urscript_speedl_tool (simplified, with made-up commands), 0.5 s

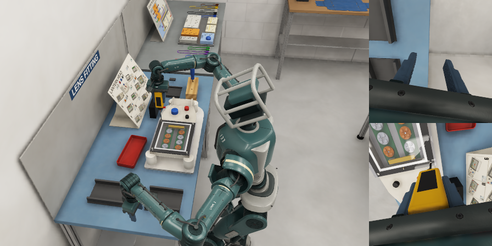R -160 1105 1378, 0 100 2, -99 0 14, 42. L -224 1190 736, 0 100 1, -35 1 -94, 50. Base. Camera 1364, -1 68 73, 100 2 0

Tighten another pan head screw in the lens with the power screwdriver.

right: speedl(in_tool([0.181, 0.006, -0.059, 0.00, 0.00, 0.01]), a=5)
right: rq_move(181)
left: speedl(in_tool([0.000, 0.000, 0.000, 0.00, 0.00, 0.00]), a=5)
left: rq_move(140)
set_base([0.000, 0.000, 0.000])
